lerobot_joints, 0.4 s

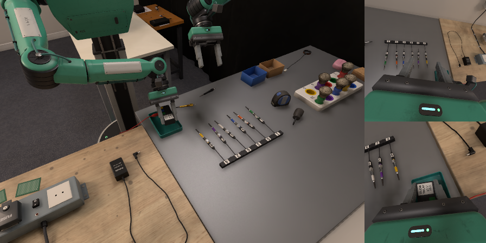R joints 71 -6 -106 87 -151 84 106, 546 176 40, 67 2 -75, 2 -100 -1, 43. L joints 55 82 -61 137 -138 58 67, 530 345 248, 75 -9 -66, -3 -99 10, 59. Torso joints 770. Camera 1120 52 630, -66 21 -72, 32 95 -2
{"right_j1.pos": 70.5, "right_j2.pos": -6.4, "right_j3.pos": -106.2, "right_j4.pos": 87.4, "right_j5.pos": -151.0, "right_j6.pos": 84.4, "right_j7.pos": 105.6, "right_grip.pos": 39, "left_j1.pos": 54.6, "left_j2.pos": 82.4, "left_j3.pos": -61.0, "left_j4.pos": 136.7, "left_j5.pos": -137.8, "left_j6.pos": 58.1, "left_j7.pos": 66.5, "left_grip.pos": 54, "t1.pos": 769.7}

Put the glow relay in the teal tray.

{"right_j1.pos": 69.8, "right_j2.pos": -6.7, "right_j3.pos": -107.0, "right_j4.pos": 86.4, "right_j5.pos": -152.1, "right_j6.pos": 83.6, "right_j7.pos": 105.7, "right_grip.pos": 31, "left_j1.pos": 54.6, "left_j2.pos": 82.4, "left_j3.pos": -61.0, "left_j4.pos": 136.7, "left_j5.pos": -137.8, "left_j6.pos": 58.1, "left_j7.pos": 66.5, "left_grip.pos": 54, "t1.pos": 769.7}
